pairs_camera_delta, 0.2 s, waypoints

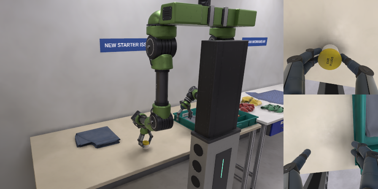R 349 196 1712, -6 94 33, 90 -9 43, 105, tips 0 -62 145, 12 60 147, -12 60 147. L 29 360 1505, 0 96 28, 78 -17 60, 44, tips 0 30 145, 12 -31 146, -12 -31 146. Base. Camera 815, 0 -96 -28

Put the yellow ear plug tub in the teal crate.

R: position x=+0 y=+0 z=+0 grip=-1 index index_x=+0 index_y=-1 index_z=+0 middle middle_x=+0 middle_y=-1 middle_z=+0 | L: position x=+0 y=+0 z=+0 grip=-15 thumb thumb_x=+0 thumb_y=-5 thumb_z=-1 index index_x=+0 index_y=+4 index_z=-1 middle middle_x=+0 middle_y=+5 middle_z=-1 | base forward=-8 left=-60 turn_left=+0.0
